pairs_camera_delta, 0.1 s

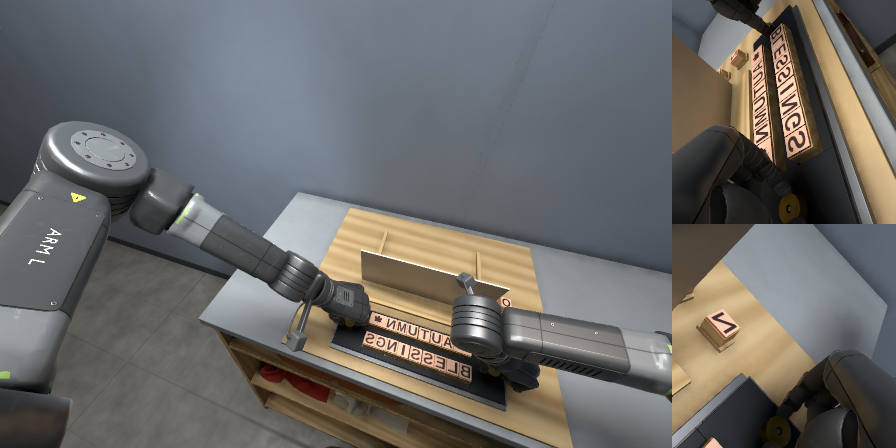R 317 292 549, 0 74 68, 100 6 -7, 9, tips 15 30 124, 15 65 125, 7 44 63, -10 42 57, -22 41 51. L 32 223 622, 2 58 81, -100 -6 6, 9, tips 16 -30 124, 15 -64 125, 6 -45 63, -10 -42 56, -22 -42 51. Base. Head 7 42. Camera 1489, 0 -74 -67

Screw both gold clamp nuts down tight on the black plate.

R: position x=+1 y=+1 z=+0 rotation rx=-0.1 ry=+0.0 rz=+0.0 grip=-9 thumb thumb_x=+2 thumb_y=+10 thumb_z=-2 index index_x=+2 index_y=-8 index_z=-2 middle middle_x=+0 middle_y=+0 middle_z=+0 ring ring_x=+0 ring_y=+0 ring_z=+0 little little_x=+1 little_y=-1 little_z=+0 | L: position x=+1 y=+0 z=+0 rotation rx=-0.1 ry=-0.1 rz=-0.1 grip=-9 thumb thumb_x=-1 thumb_y=-4 thumb_z=-1 index index_x=+1 index_y=+4 index_z=-1 middle middle_x=+0 middle_y=+0 middle_z=+0 ring ring_x=+0 ring_y=-1 ring_z=-1 little little_x=+0 little_y=+0 little_z=+0
